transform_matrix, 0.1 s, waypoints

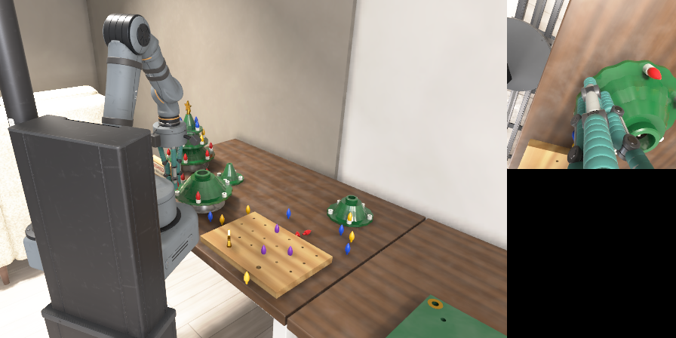R 399 141 93, 0 0 -100, 75 66 0, 17. Base. Camera -592 -503 664, 85 32 -41, 36 -93 1
matrix: -0.664 0.748 -0.002 0.399 0.748 0.664 -0.004 0.141 -0.001 -0.004 -1.000 0.093; gripper: 0.017
base: 0.000 0.000 0.000

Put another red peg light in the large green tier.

matrix: -0.662 0.749 0.000 0.399 0.749 0.662 -0.003 0.141 -0.002 -0.002 -1.000 0.090; gripper: 0.014
